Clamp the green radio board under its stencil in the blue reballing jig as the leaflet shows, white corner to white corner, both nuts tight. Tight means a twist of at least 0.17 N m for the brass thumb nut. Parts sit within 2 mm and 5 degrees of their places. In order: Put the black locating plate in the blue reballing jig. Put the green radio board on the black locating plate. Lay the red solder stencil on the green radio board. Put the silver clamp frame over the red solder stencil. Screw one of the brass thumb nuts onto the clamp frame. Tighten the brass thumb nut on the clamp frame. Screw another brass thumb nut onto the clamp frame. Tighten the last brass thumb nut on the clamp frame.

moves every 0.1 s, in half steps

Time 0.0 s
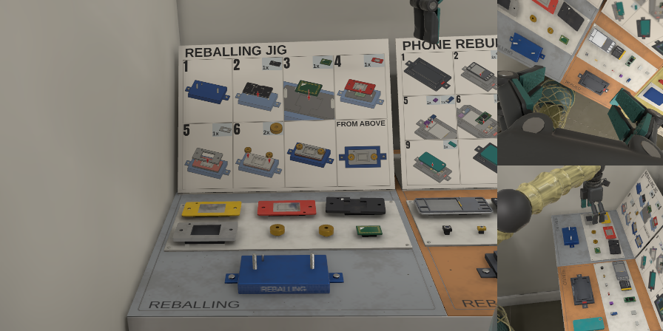C522 R572539458499600500598501518112e661460380

R500500500500500500460
R494508504500496500460
R487520513500488500461
R478540526500476500500
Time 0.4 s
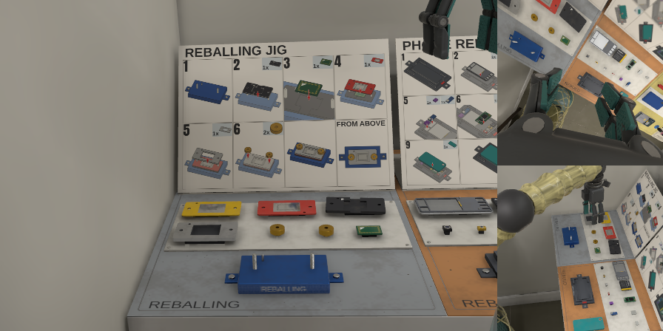C522 R571541459499600500597501522070e660461382

R467560538500462500500
R459576549500454500500e469548570
R456582553500452500500e465554575
R454584553500450500500e463556573
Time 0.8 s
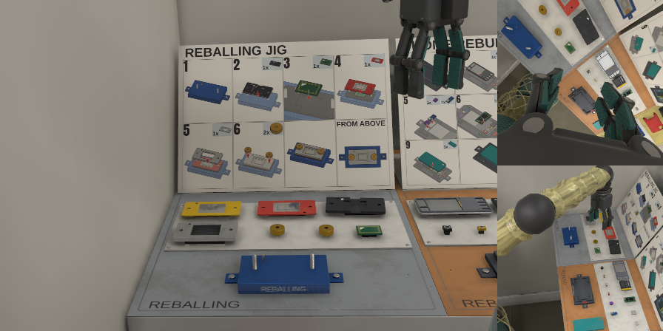C522 R562559471500600499583501556068e653470396

R452582553502448500500e461558569
R454584553502450500500e458560565
R454584553502450502500e458562561
R454582553502448502500e458566559
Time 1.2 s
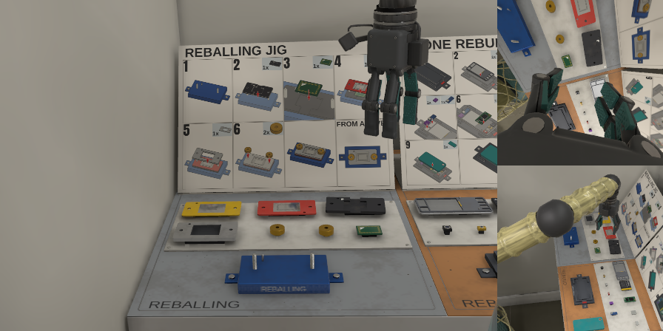C522 R552578483500600499555501584068e644484411

R454582553502448502500e454568555
R455584551502452500500e453568551
R459584545502456500500
R470580534502466502500
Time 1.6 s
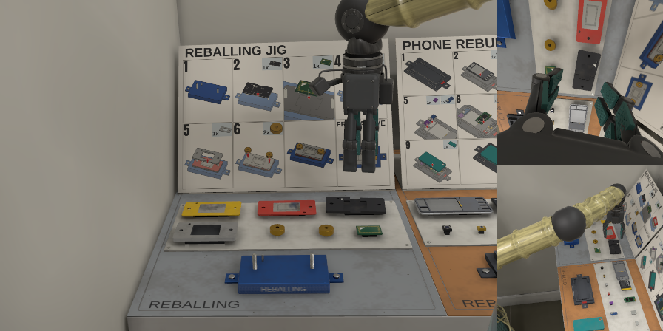C522 R543597493501600499522501598068e633499423

R481576521502480502500
R493560511e489536517
R496542504502498500500
R500522500
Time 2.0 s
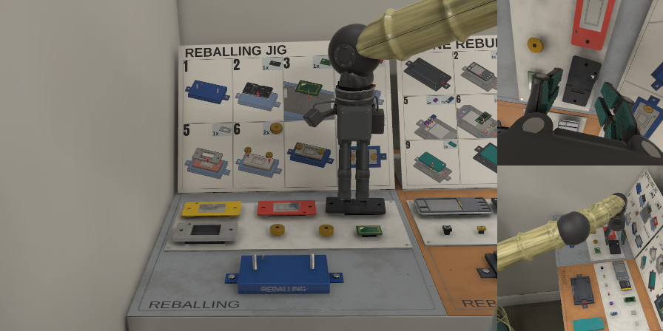C522 R541609496501600500516500599068e629507427

hold
hold
hold
R500502500
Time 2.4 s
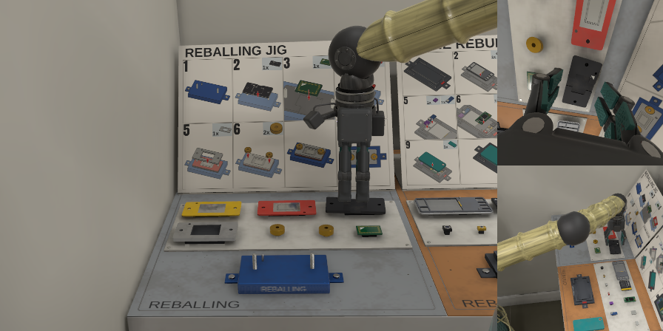C522 R541609496500600500516500599068e629507427

R500506500
R502514500500498502495
R504524502
R506530502
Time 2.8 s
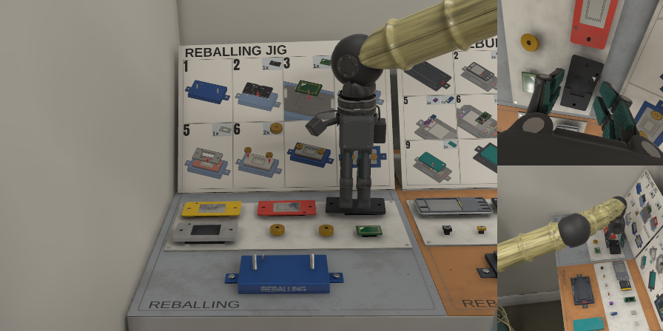C522 R542613496500600500515500599063e630509428

R502524500
R500514500
R500506500
hold
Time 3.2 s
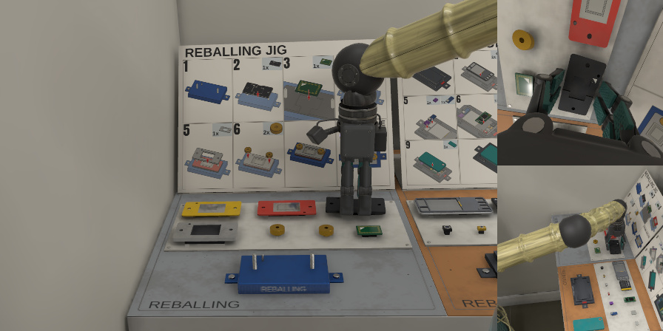C522 R542616496500600500515500599063e630511429

R500500498500500500488
hold
hold
hold
hold
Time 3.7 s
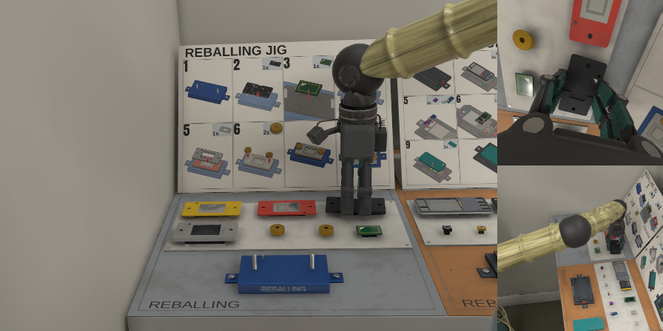C522 R542616496500600500515500599056e630510428

R498498500500500500494
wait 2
R500500500
R500498500
R500490500
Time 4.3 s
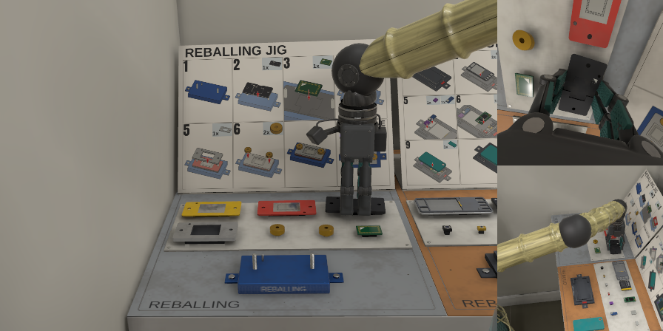C522 R542616496500600500515500599056e630511429

R500478498e504496500
R495462492e506484494
R489454483500498500500e501476490
R475462462e495472488
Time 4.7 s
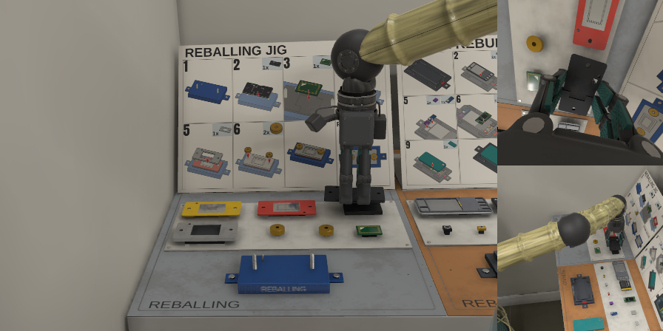C522 R541609494499600500515500599056e631507427

R460478439500498498500e487470489
R448490421500496498500e479470489
R442496412498494500500e475472490
R440500408498494500500e469476490
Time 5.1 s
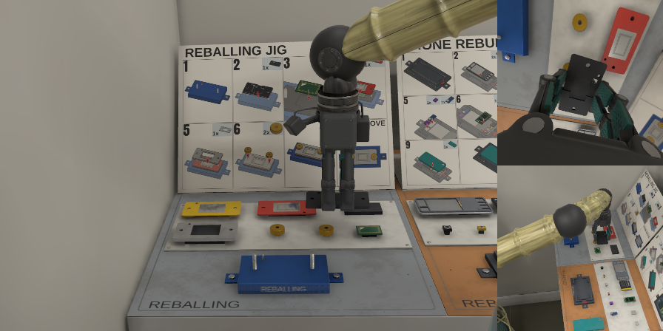C522 R532606481500600501512499599056e626500425

R440500408e467476490
R439500406500496500500e463476490
R440500408498494500500e459478491
R442500412498494500500e457482491
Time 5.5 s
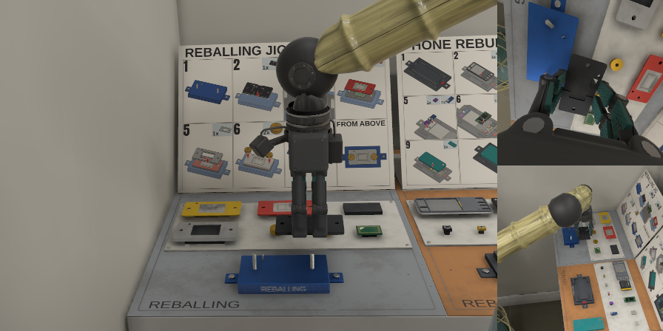C522 R516606458500600500508500600056e618495422

R446500419e459484491
R460500437500498500500e467488492
R473500460e478492496
R489500483498498500500e492498499
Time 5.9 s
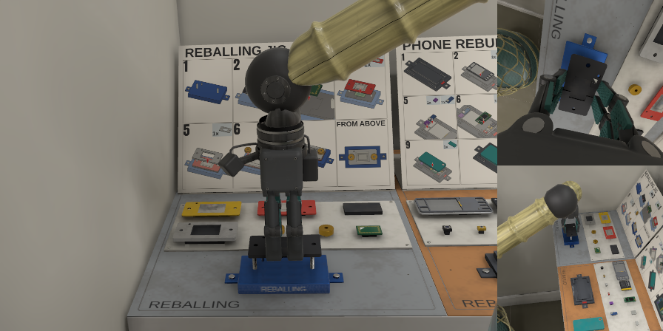C522 R507606444501600501506499600056e610492420

hold
R500498500
hold
hold
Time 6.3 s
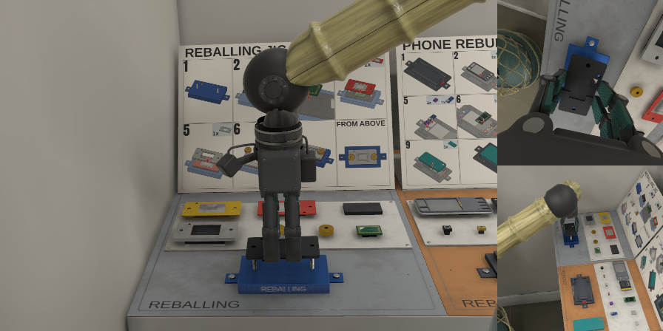C522 R507606443500600500506500600056e610492420

hold
R500502500
R500508500
R500510500
R500510500
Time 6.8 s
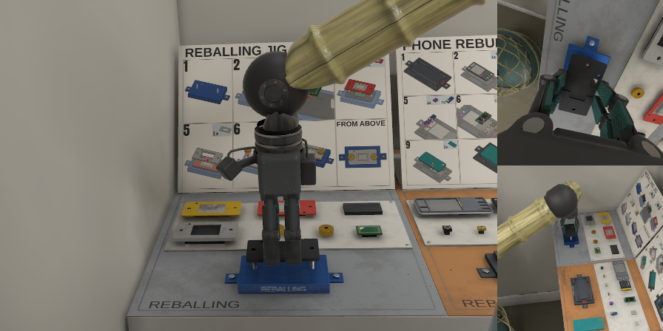C522 R507607443500600500506500600056e609492421

R500510498
R500512498
R500512500
R500512500
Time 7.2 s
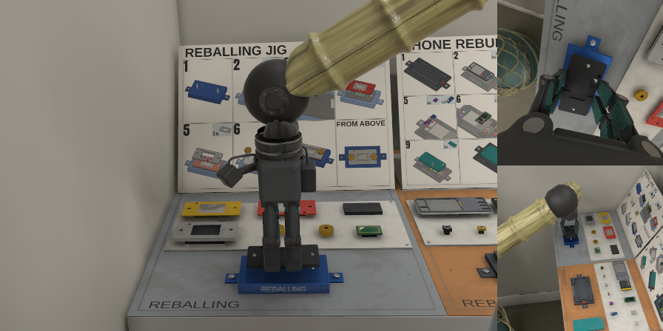C522 R507609443500600500506500600056e609493421

R500510500
R500510500
R500510500
R500510500
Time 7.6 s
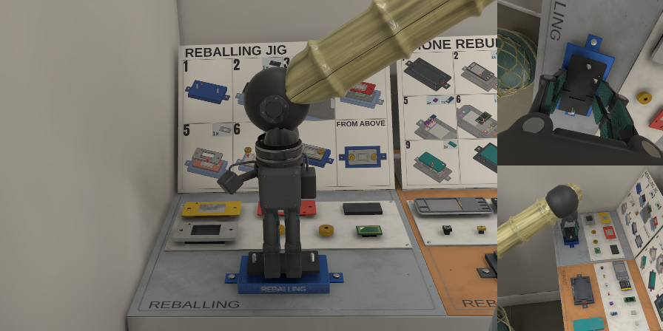C522 R507612443501600500506500600056e608494422

R500510500
R500508500
hold
hold
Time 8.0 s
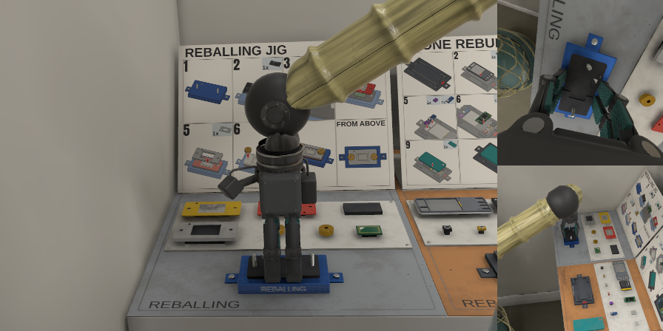C522 R507614443500600500506500600056e608495422

R500502500500500500510
hold
hold
hold
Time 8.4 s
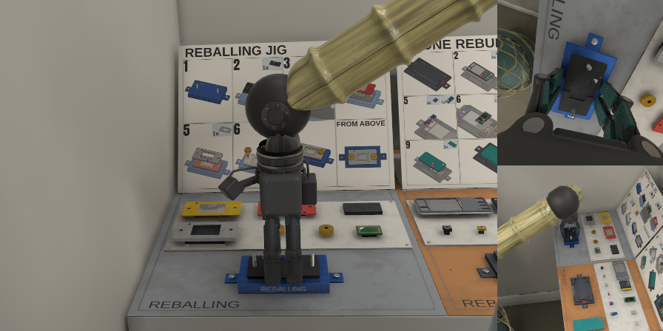C522 R507614443500600500506500600066e608495422

hold
hold
R500492500
R500482500e510496499
R504474504500500502500e520492499
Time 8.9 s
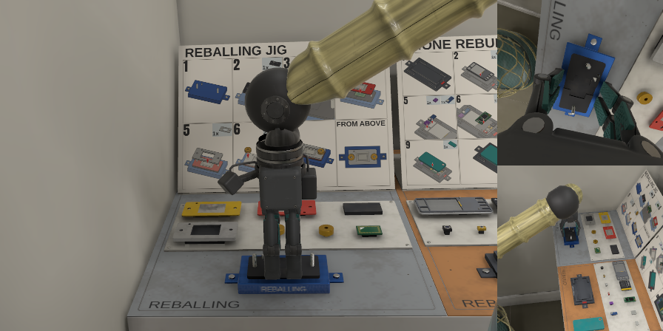C522 R507612443500600500506500600066e608494422

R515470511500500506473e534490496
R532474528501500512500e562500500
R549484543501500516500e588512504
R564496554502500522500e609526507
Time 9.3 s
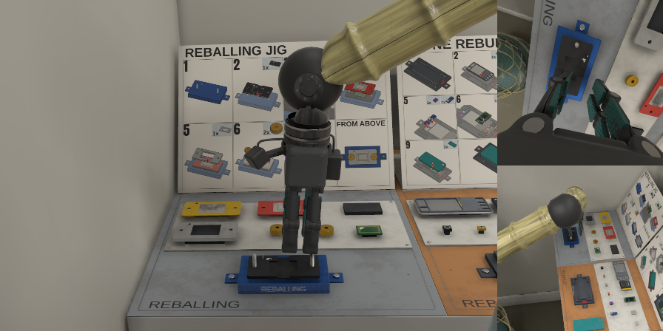C522 R515607451490599501506500600039e621494422

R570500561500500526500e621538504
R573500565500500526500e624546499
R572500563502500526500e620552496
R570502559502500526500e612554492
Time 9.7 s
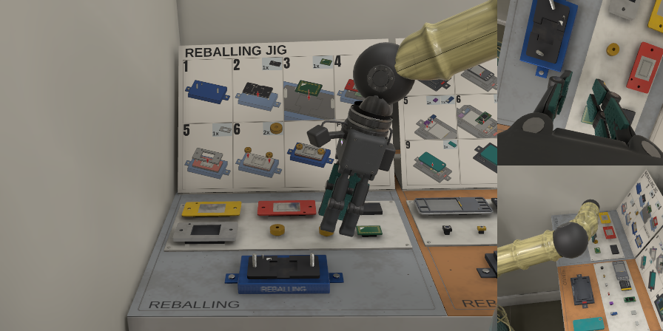C522 R531607465470595502506500600039e648504422

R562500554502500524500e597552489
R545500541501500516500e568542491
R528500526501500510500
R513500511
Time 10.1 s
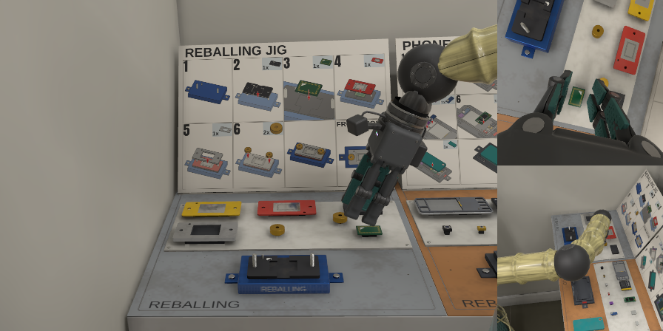C522 R541608473460591502506500600039e664513420

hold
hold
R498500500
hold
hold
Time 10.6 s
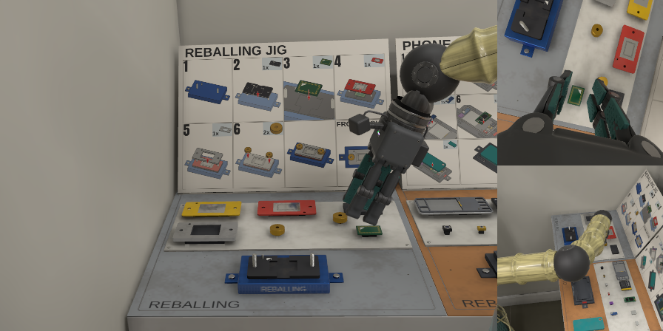C522 R541608473460591502506500600039e664514420

R500506500
R500512500500500500496
R500520500
R502526500
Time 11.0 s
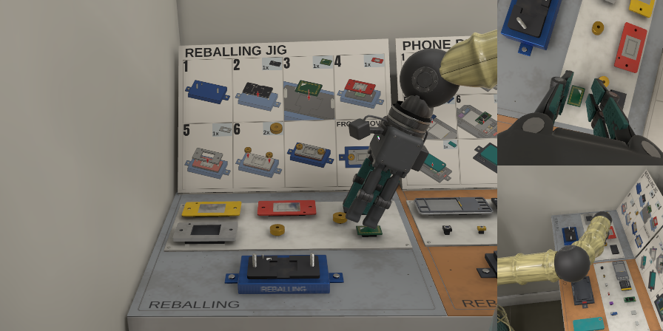C522 R541610473460591502506500600035e664515420

R502522500
R500514498
R498506498
hold
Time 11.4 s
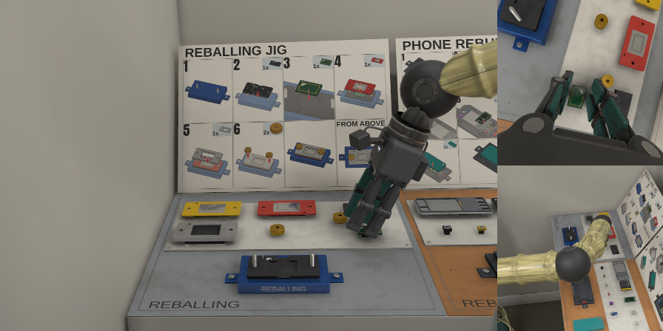C522 R541614473460591502506500600035e664516421

R500500500
R500500500500500500489
hold
hold
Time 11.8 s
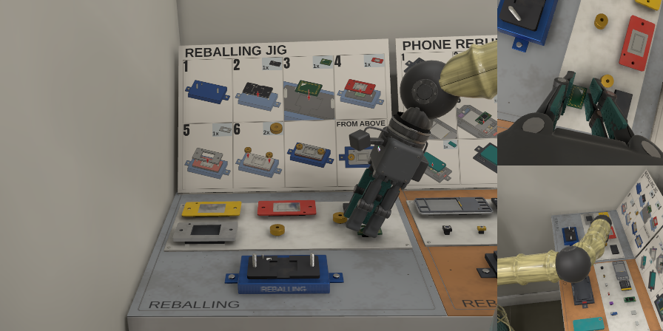C522 R541614473460591502506500600027e664516421

hold
hold
R500500500500500500496
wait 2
R498490498
R498478498
R496466496
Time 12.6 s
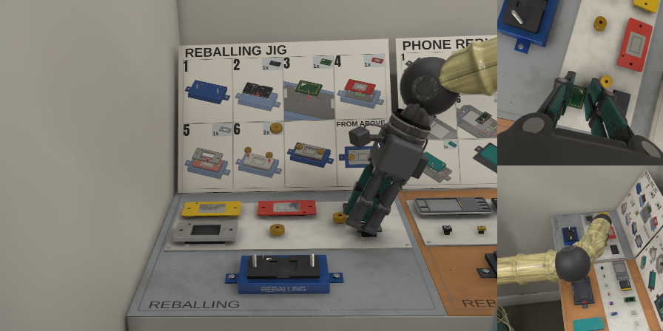C522 R541612473459591502506500600027e664515420

R487458491e502484494
R468464474e486480499
R449478457e468476504
R432490447498500500500
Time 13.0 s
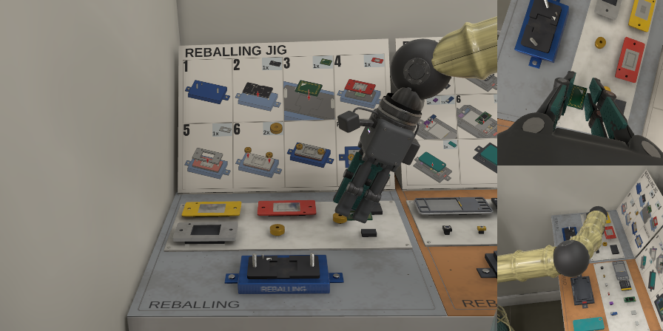C522 R536605469459591502506500600027e660510420

R422496437
R419498435498500500500e433472511
R419500433e433478511
R422504437498500500500
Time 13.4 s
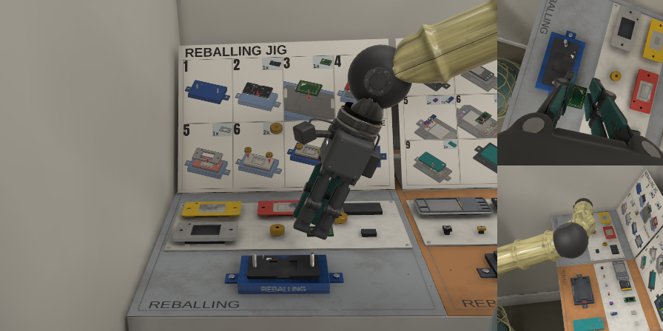C522 R517604453460592501506502600027e646504422

R430506443
R447514458498500502500
R468522474
R487522489
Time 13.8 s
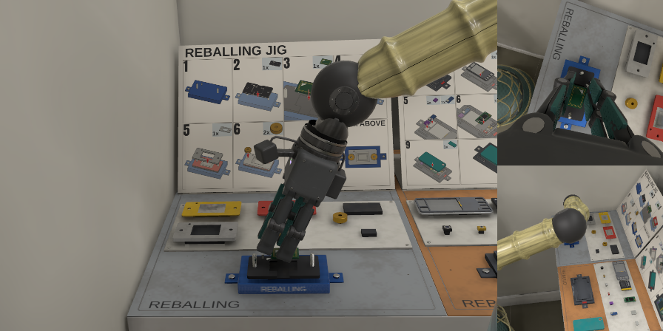C522 R505607444459591500506503600027e633501424

R498518496
Re500510504
R500502500
hold
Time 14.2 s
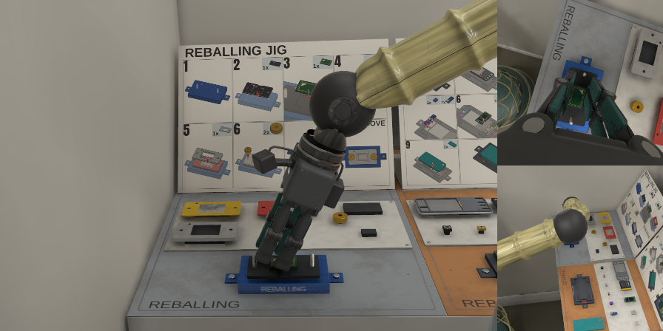C522 R504609443459591500506503600027e633502424

hold
R500504500
R500510500
R500508500
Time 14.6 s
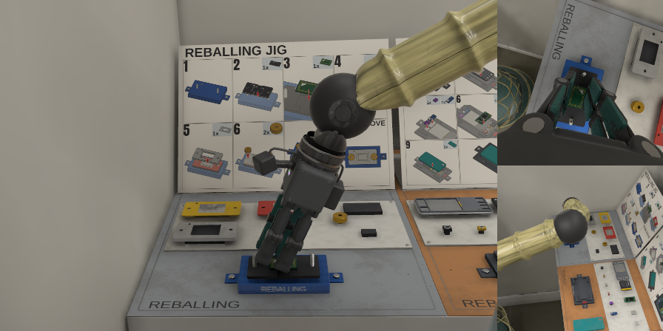C522 R504610444459591500506503600027e633503425

R500504500
R500502500
hold
R502502500
hold
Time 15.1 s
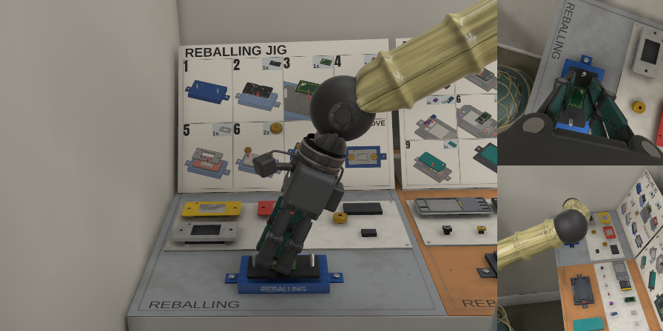C522 R504611444459591500506503600027e633503425

hold
hold
R500502500498500498510
R500502500498500498505
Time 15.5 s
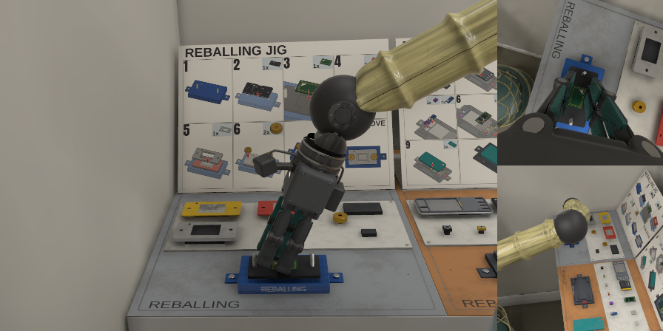C522 R505611444460592499506503600033e633503425

R498502500500500500500
R498502500
hold
hold
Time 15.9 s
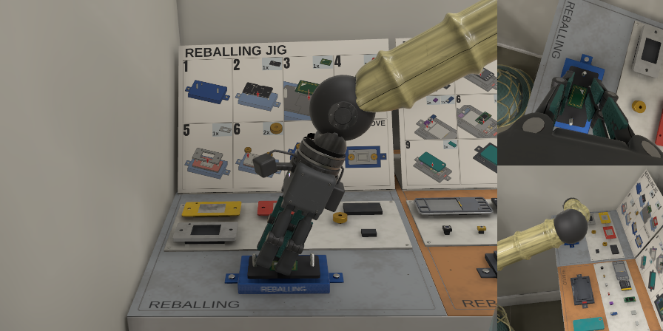C522 R505611444460591500506503600032e632503425

R500494500
R500484500500502500500
R500472506500512498500
R501466516500526496535
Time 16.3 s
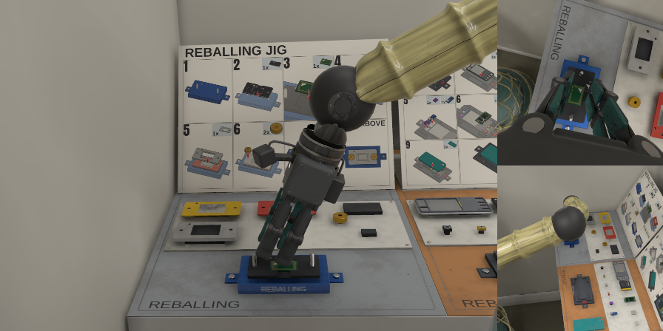C522 R505607445461592502512503599033e632499423

R502476532500552494500e458430467
R505492546497574490500e423414457
R506500552495586488500e396412449
R506504556495594488500e384426450
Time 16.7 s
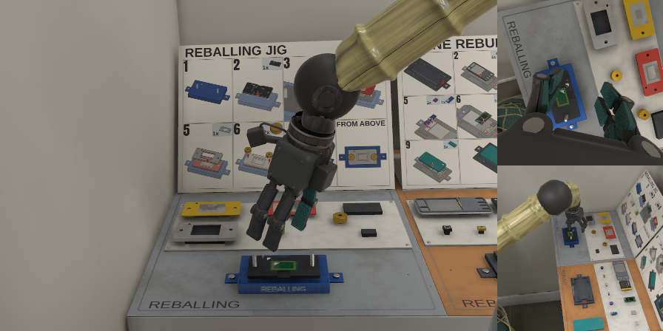C522 R506605455473595518564504577067e617483415

R508506560493600488500e381448456
R508506564489606491500e385470464
R508506564489610493500e396492477
R508508564488610495500e409510490
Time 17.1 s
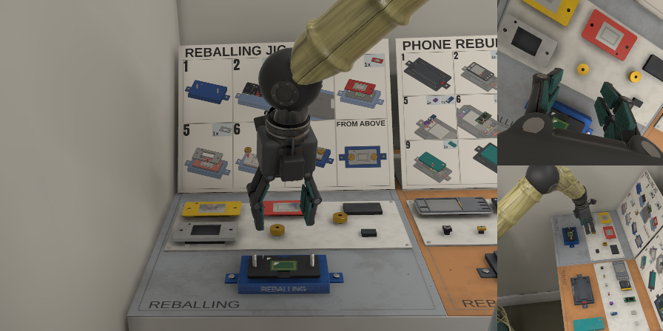C522 R508607469497598522600502505067e594476408

R506508564486610499500e424524501
R504510564486610503500e439536510
R506508562488610505500e453540515
R506506562490610507500e463540519
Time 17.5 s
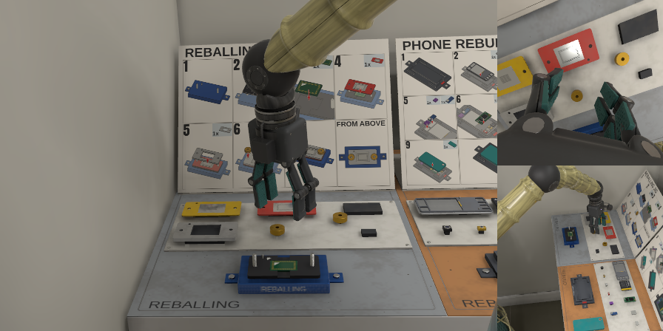C522 R510608483507599508569501428067e581483410

R504506562493608511500e471538518
R504508560495602512500e479536517
R505506550497586510500e487528513
R502504534499560508500
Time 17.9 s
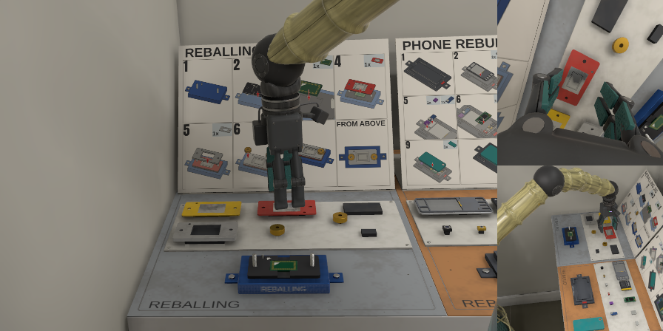C522 R511610495502600500505499400068e576491414

R501502518500534506500
R501500508502514502500
hold
hold
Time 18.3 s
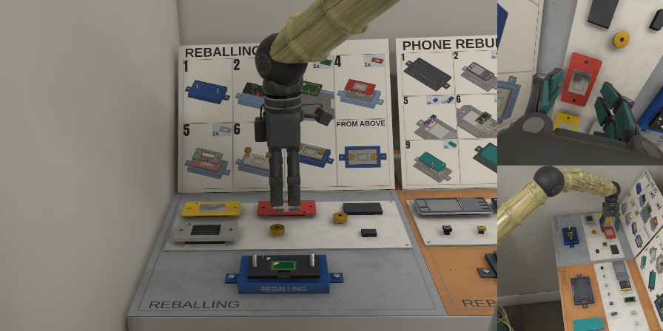C522 R511610497500600500494500400067e575492414

hold
R502506500
R500512500500500500495
R500520502
